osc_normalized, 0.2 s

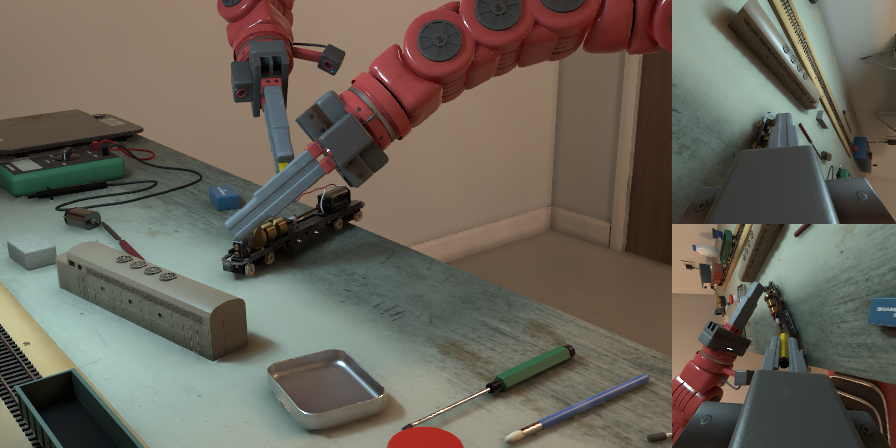R 544 -289 922, 33 75 -57, -23 -52 -82, 10. L 653 -186 899, 79 -22 -57, 44 -45 78, 0. Camera 991 447 1140, -54 -78 -32, -82 58 -3

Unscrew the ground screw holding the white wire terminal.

[0.000, 0.000, 0.000, 0.000, 0.000, 0.000, 0.99, 0.000, 0.000, 0.000, 0.000, 0.000, 0.000, 1.00]
